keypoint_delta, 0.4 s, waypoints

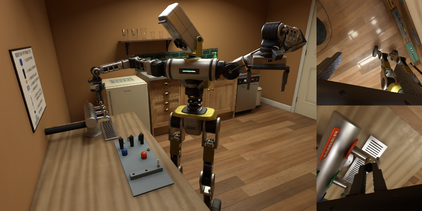R -454 431 1388, 0 100 0, 37 0 93, 14. L 416 218 765, 0 100 0, -91 0 41, 110. Base. Camera 641, -2 34 94, 100 5 0

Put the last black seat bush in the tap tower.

R500502500495500490504501510 B500500500
